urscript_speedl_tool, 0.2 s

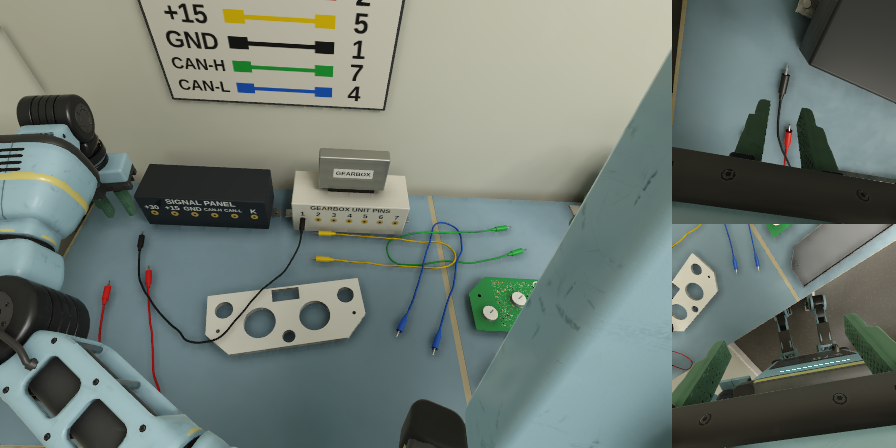R 273 224 159, 0 100 0, 93 0 -36, 110. L -392 551 445, 0 100 1, 99 -1 16, 28. Base. Camera 662, 4 79 61, 100 -5 0

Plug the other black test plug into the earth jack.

speedl(in_tool([0.000, 0.000, 0.000, 0.00, 0.00, 0.00]), a=5) # right
rq_move(0) # right
speedl(in_tool([-0.019, -0.001, 0.207, 0.00, 0.00, -0.11]), a=5) # left
rq_move(191) # left
set_base([0.000, 0.000, 0.00])
